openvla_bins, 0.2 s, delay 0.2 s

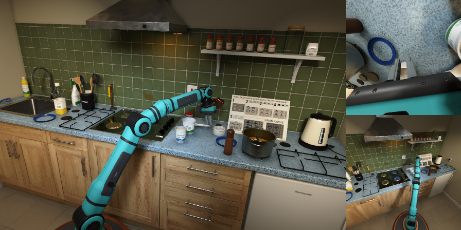R 264 59 1576, 17 96 21, -79 1 61, 16. Base. Camera 720, 3 -93 -36

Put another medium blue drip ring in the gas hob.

135 134 125 125 128 125 37 128 128 128
